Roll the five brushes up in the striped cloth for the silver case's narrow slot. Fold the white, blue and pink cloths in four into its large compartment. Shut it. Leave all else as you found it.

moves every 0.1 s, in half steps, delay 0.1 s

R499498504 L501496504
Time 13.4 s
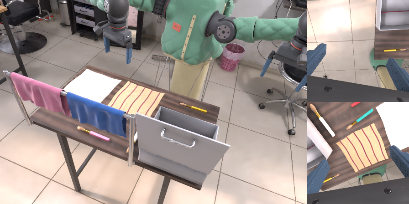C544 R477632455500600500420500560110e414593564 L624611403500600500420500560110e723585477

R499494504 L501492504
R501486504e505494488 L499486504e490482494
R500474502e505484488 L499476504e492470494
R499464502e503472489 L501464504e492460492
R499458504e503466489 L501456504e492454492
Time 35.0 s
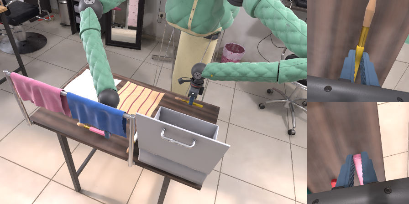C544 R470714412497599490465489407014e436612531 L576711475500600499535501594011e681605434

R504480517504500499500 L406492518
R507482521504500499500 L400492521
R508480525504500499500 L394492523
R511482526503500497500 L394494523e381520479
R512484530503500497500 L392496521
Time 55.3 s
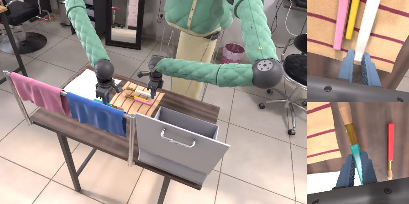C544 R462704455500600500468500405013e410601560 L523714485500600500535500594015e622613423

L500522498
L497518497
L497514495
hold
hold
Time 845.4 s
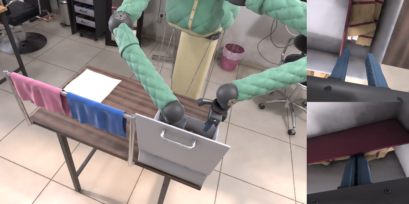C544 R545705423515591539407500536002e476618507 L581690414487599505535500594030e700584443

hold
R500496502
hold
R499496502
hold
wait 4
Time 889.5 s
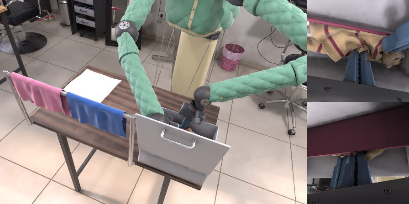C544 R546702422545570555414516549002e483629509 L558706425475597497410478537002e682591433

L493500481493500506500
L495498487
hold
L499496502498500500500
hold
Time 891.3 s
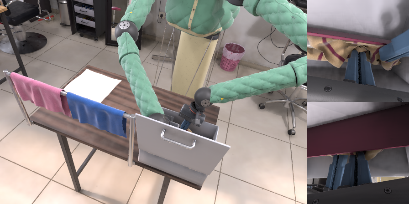C544 R546702422545570555414516549002e483629509 L557707421471596493411476538002e682592433

hold
hold
hold
hold
hold
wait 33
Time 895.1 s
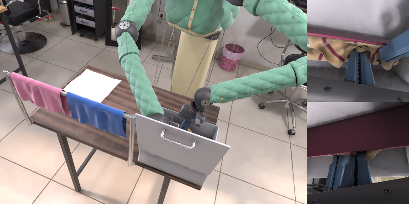C544 R546702422545570555414516549002e483629509 L557707421471596493411476538002e682592433

L499498502
L498504500505500497500
L498508499510500491500
L497510497512500491500
L498510499510500491500
hold
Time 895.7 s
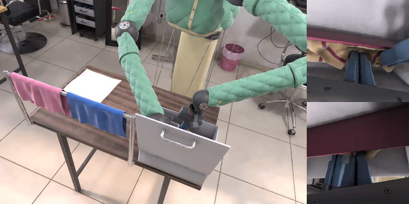C544 R546702422545570555414516549002e483629509 L556709420476597498410478537002e679592431

hold
L500498502
hold
hold
hold
L499498502500500500512
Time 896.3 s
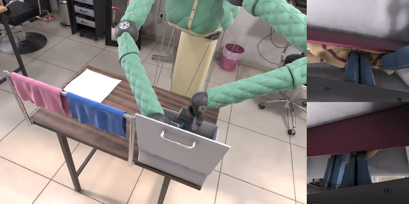C544 R546702422545570555414516549002e483629509 L556710420478598501409479536002e677592431

hold
hold
hold
hold
hold
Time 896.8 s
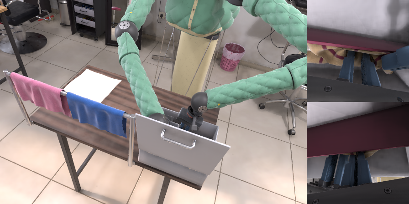C544 R546702422545570555414516549002e483629509 L556710420478598501409479536014e677592431

hold
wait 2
L501484504
L503470505
L506458507502500500500
L513456509505500497500e509484502
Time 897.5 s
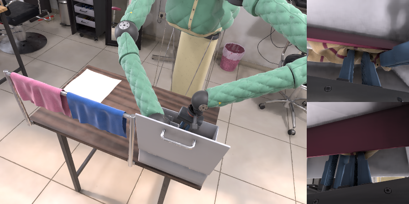C544 R546702422545570555414516549002e483629509 L556707420478597501409479536014e678591431

L523458511511500495500e511482503
Re530496488 L531460509515500494500
L536468505517500494500
L540476504518500491500
L537488501518500491500
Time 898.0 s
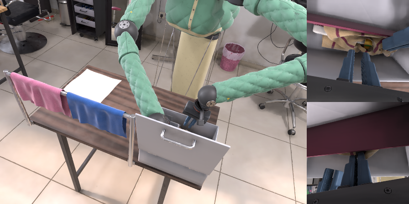C544 R546702422545570555414516549002e482628508 L563697422482598511408479534014e685586434

L530494496518500489500
L525498494514500490500
L519498495512500491500
L517500496510500491500
L510498498507502494500
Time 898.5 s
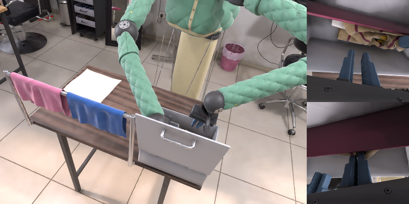C544 R546702422545570555414516549002e482628508 L571696420490596525407482531014e687586435

hold
hold
hold
L491500513496500501497
L481504521495500503500
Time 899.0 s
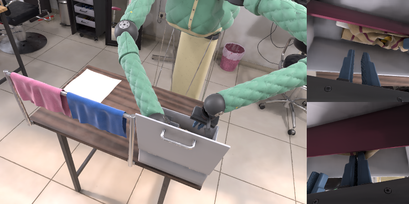C544 R546702422545570555414516549002e482628509 L572696419492596528406483531014e686586434

L471508530491498506500
L466514536490498509500e474506488
L464518536488500509500e470510487
L465520532487500507500e470516487
L466526529489500507500e465520486
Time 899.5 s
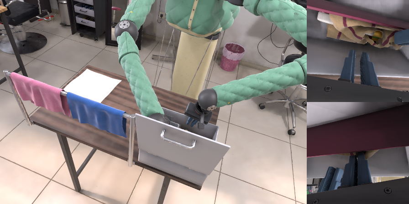C544 R546702422545570555414516549002e482628508 L566700426487597522407481532011e683587433

L467530525489500507503e465520486
L474534519491500504500e465518486
L483536515492500502500
L490528509494500501500
L495520505496500501497
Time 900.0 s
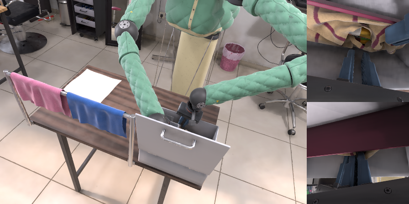C544 R546702422545570555414516549002e483628508 L557709431483598512408479534014e676591430

L499510504
hold
L500496502499500502497
hold
L501496504500500500500
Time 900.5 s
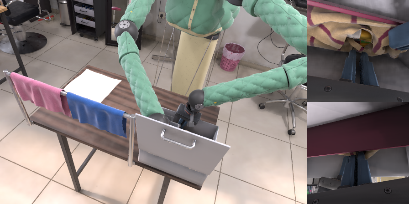C544 R546702422545570555414516549002e482628508 L557712432482598511408479534009e675593430

hold
hold
L494496493498500500500
L492494485494500501500
L491492482492500502500
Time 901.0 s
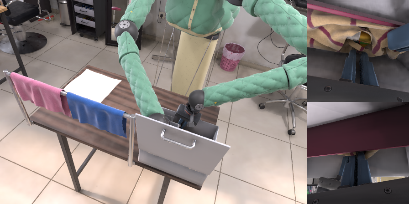C544 R546702422545570555414516549002e482628508 L556712431481598510408479534009e675593430

L494490483492500502500
L495488487491500504500
L496490491491500504497
L496492491490500502500
L493492489490500502500
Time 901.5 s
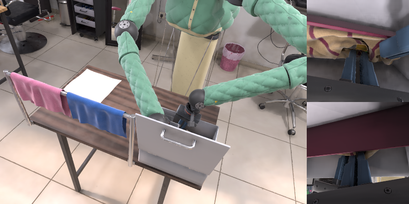C544 R546702422545570555414516549002e482628508 L555711426478598502409479536002e676592430

L493494489493500504507
L493496489
L496496493498500500500
hold
hold
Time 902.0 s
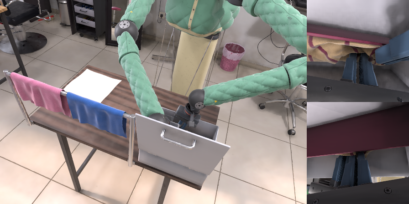C544 R546702422545570555414516549002e482628508 L554710423477597498409479537007e675592430

hold
hold
hold
hold
hold
hold
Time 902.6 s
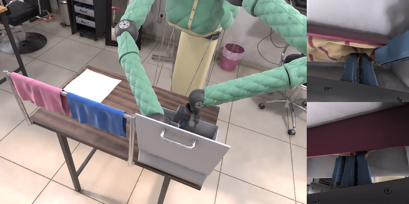C544 R546702422545570555414516549002e482628508 L554710423477597498409479537007e675592430

hold
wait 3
L503476503502500500500e495490497
L507458502505498497500e500482498
L511460503511496493500e500484498
L517476504516494490500
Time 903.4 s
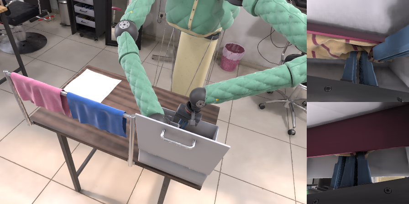C544 R546702422545570555414516549002e482628508 L554706423478597500409479536007e677590430

L519486501517490487500
L521488501519488487500
L523490502519488487500
L527492501519490487500
L527492501517490487500
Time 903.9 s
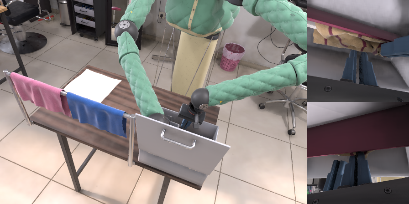C544 R546702422545570555414516549002e482628508 L559702423487598514404484525007e677588430

L525494502515492488500
L521496503514494490500
L515496502509494494500
L507496502503496495500
L503496503501500498500
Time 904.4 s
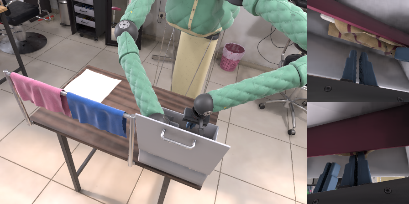C544 R546702422545570555414516549002e482628509 L565702423494596527402490516007e678588431

hold
hold
L499498502498504500529
L500498502496510501500e482500492
L500500502493516504500
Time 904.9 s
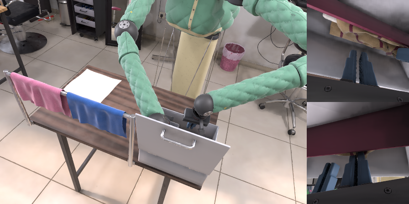C544 R546702422545570555414516549002e482628509 L566702423495596527402491517013e678588431

L500500500493520504500
L500506502492522502500
L500508500490522502500
L500512502491524504500
L500516502493522504500
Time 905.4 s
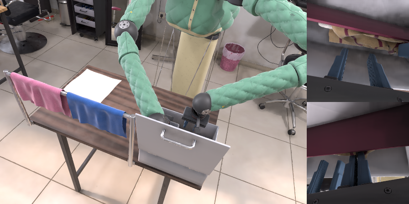C544 R546702422545570555414516549002e482628509 L566703422497598521407490535036e677588430

L500524502492520502500
L498532500490518502500
L499534502492514502500e473514490
L500530502494508501500
L500514502496504501500
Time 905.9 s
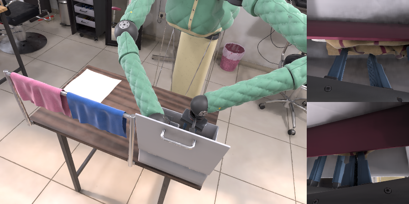C544 R546702422545570555414516549002e482628508 L566711422498599515415490551036e674590429

L501504504
hold
hold
L499498502500500500497
L498498500500500500496
L498498500500500500508
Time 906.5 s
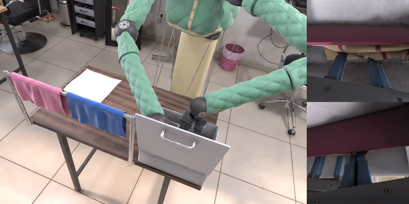C544 R546702422545570555414516549002e482628508 L566714422498599513416491553036e673591429

L498498500500500500497
hold
hold
L499496502500500500497
hold
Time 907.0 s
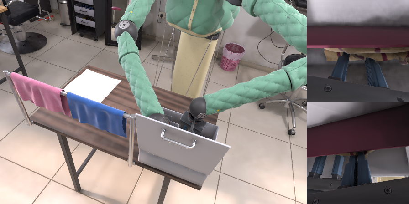C544 R546702422545570555414516549002e482628508 L565714422498599514416491553029e673591429

L499496502500500500497
hold
L501498504500500500497
hold
L501496504500500500497
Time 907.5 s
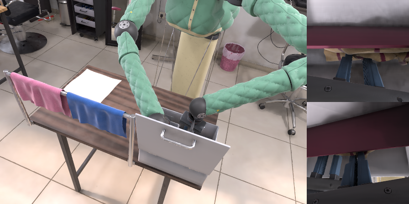C544 R546702422545570555414516549002e482628508 L565714422497599514416490553020e673591429

L499496502
L499496502500500500497
hold
L500496502498500500497
hold
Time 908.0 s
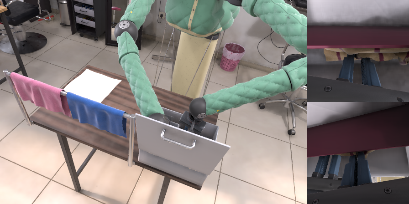C544 R546702422545570555414516549002e482628508 L565714422497599514416490553014e673591429

L501496504500500498497
hold
L499498502500500500497
hold
hold
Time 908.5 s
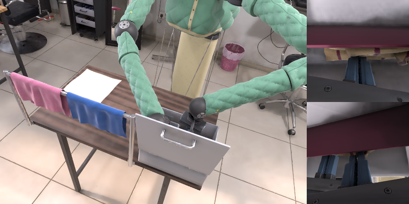C544 R546702422545570555414516549002e482628508 L565714422498599514416491553002e672591429

hold
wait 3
R499496504496500501500 L502490501500504502500
R501496504494500501500 L504482501500510506500
R501496504491500504500 L508476498501514510500
R503496505489498505500 L512474497499518513500
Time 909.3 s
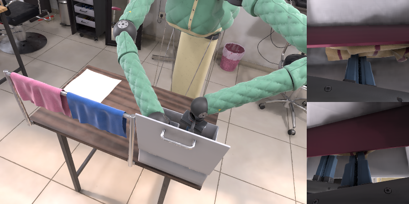C544 R546702422544572553414517549002e481628509 L566712421495599514419488557002e674591429

R503496503487498505500 L512472497499520513500
R505498503487500505500 L514472497501522512500
R503498503485500508500 L514476497501524512500
R503498503485498508500 L516478496499524511500
R505498503485498508500 L514480498499524511500e514494507
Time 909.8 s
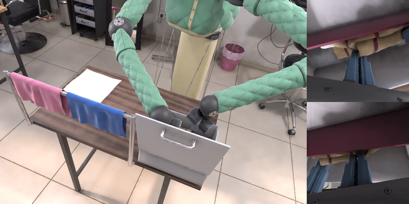C544 R547702423539580545413517546002e475626511 L569706420487598516433480571002e683589433

R505500505487500507500 L516480496498524509500
R503500505487500507500 L516482496498522509500
R506500507487498505500 L516484498498522509500
R505498505489498505500 L514486497498520507500
R505498503491500504500e510492491 L512488497498518507500
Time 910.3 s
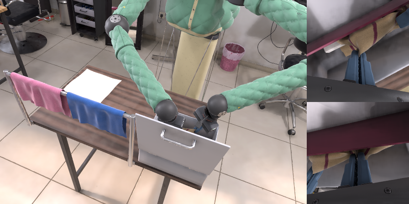C544 R549703423534587536411517543002e471623512 L573702418483597517449476583002e690587437

R503498503493500504500 L510492499499514504500
R501498504495500503500 L508494500499510502500
hold
hold
hold
hold
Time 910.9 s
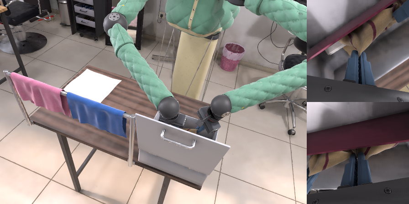C544 R550703423531590531411516542002e469621512 L575701418481597518460476588002e693587438

hold
hold
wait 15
R500498506493500504500 L504500507498500500500
R502502508485500508500 L505504513497500503500
R505504511480498511500 L506510517497500503500
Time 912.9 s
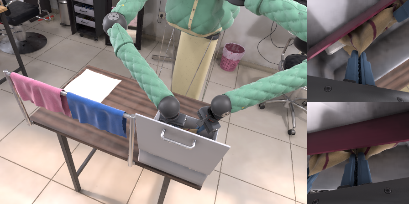C544 R550704423530591528410516541002e468621512 L575702418481597517460476589002e693587438

R507506513478498512500 L505512519496500501500
R505508513476500512500 L504516517496500501500
R503510514476500510500 L503518514496500501500
R503514514478500510500 L502520510
R503516514478500512500 L502520508498500500500e483504490
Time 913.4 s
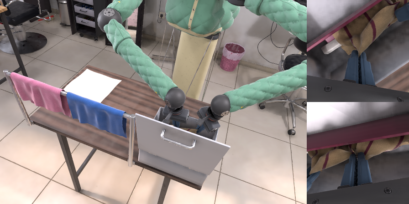C544 R551707426520597509409516537002e462618514 L577707421480597514460478589002e694589439

R502512510482500509500 L501516506
R502508508487500505500 L501510504498500500500
hold
hold
hold
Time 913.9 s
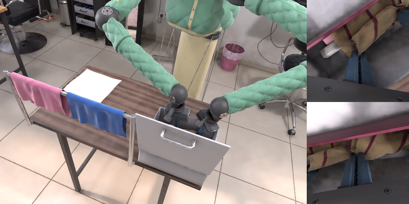C544 R552710427515599498408515536002e459617516 L577710422479597513460479589002e693589439

hold
hold
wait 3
R499498504 L501498504501494498500
R500500506 L499500504503488495500
R500502506500500498500 L499502504504480493500
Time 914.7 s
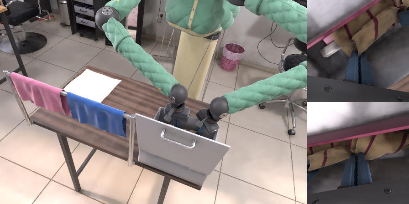C544 R552710428515599498408515536002e459617516 L577711422480597514458479588002e693589439

R500502506499500496500 L499504504506474492500
R498502509501500496500 L500504506508472490500
R498502509501500496500 L498504507508472490500
R498502507499500496500e504510501 L498504507508472490500
R498502509499500494500 L500504506508472490500
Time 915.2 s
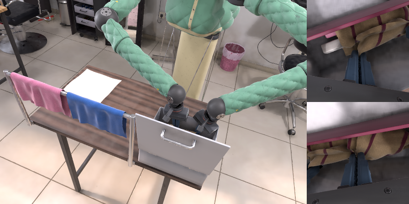C544 R552711429518598498408517536002e458619517 L576712423484597515439478576002e690591437

L500504506508472490500
R498502509501500496500 L499504504508472490500e476506488
R500502508501500496500 L499502504508474492500
L500502506506476492500
R499500504500500498500 L499500504505482495500
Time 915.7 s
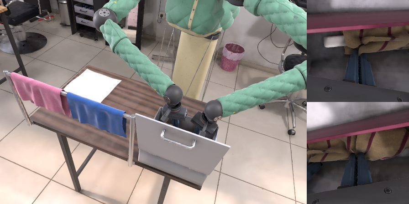C544 R552712430523597498409522536002e456620519 L576714424488597520419479554002e687591435

R499500504 L499498504503488495500
hold
hold
L500498502
hold
hold
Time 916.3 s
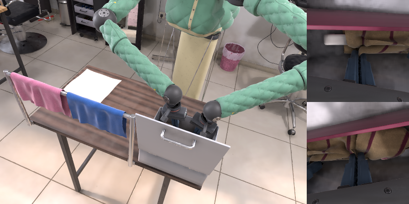C544 R552713430523597498409522536002e455621519 L576715424489597521414480548002e686592435

hold
hold
hold
hold
hold
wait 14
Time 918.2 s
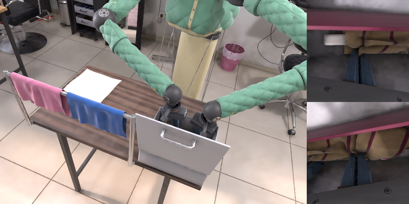C544 R552713430523597498409522536002e455621519 L576715424489597521415480548002e686592435

hold
hold
hold
hold
hold
hold
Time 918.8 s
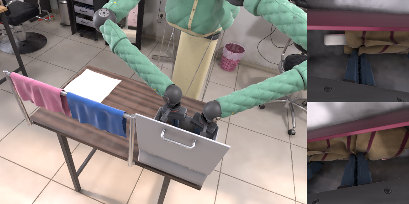C544 R552713430523597498409522536002e455621519 L576715424489597521415480548002e686592435

R499498502500500500511 L500496502500500500512
hold
hold
hold
hold
hold
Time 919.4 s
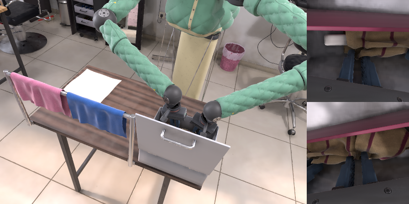C544 R551713430523597498409522536013e455621520 L576715424489597521415480548014e686592435

hold
hold
hold
R499484502502500501500 L500480500
R497470503505500503500 L501460498e502486500
R494458501509500504500 L505448495498506500500e504482501
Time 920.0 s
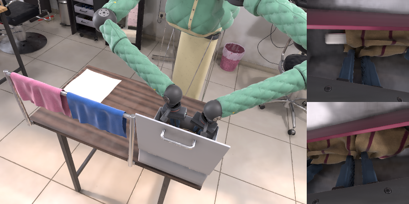C544 R551712430523597499409522536013e455620519 L576714424489597521414480548014e686592435

R492454502512500505500 L506446492496514501500e504482501
R490452501516498506500 L507446488496520501500
R488456501517498504500 L509450487496522499500
R487460499519498503500 L511454485496524499500
R485464500519498503500 L513462486496524499500
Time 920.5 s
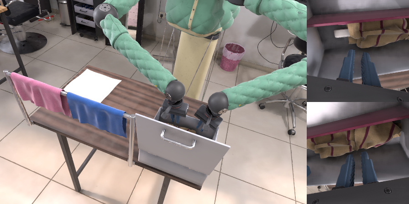C544 R549700430519598512408513537013e457614516 L578699420492598519423482561014e691586437

R487466499517498502500e529486478 L513468486496524501500
R488472501515498502500 L514476488496520501500
R490480501511498503500 L512484491496516499500
R494486501509498502500 L509490494498512499500
hold
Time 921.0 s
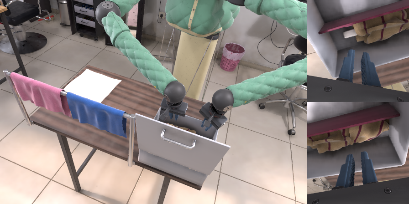C544 R546694429516595526407506537013e461609512 L582694416495598517435484575014e694584439

hold
R499498504 L499496504498500500500
hold
hold
hold
